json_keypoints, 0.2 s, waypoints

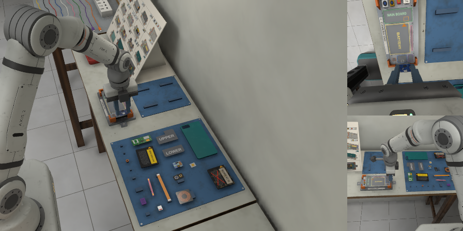R 454 330 52, -1 -1 -100, 100 4 -1, 29. Camera 291 -598 965, 26 66 -71, 94 -35 2
{"arm": {"points": [455.2, 331.2, 172.3, 429.9, 329.0, 52.5, 478.9, 330.7, 52.1]}}

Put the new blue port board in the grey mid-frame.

{"arm": {"points": [448.2, 347.3, 164.4, 424.6, 345.8, 44.6, 469.6, 347.4, 44.2]}}
